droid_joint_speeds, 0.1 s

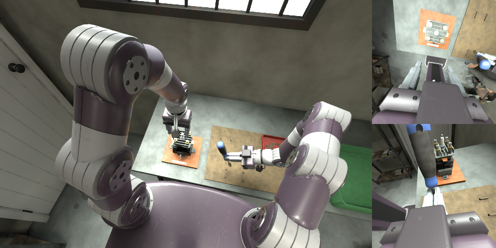R joints 22 71 9 106 -108 -62 -7, 362 -108 950, 1 89 -45, 100 -1 1, 6. L joints -14 8 18 122 1 32 13, 351 116 1126, 0 -1 -100, 1 -100 1, 60. Torso joints 855. Base. Camera 11 13 1718, 54 11 -84, 21 -98 0

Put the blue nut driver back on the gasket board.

[-0.16, -0.46, 0.13, 0.40, 0.39, 0.97, -0.17, 1.00, 0.75, -0.13, 0.15, 0.24, 0.00, -0.26, -0.75, 0.36, 0.000, 0.000, 0.000, 0.00]
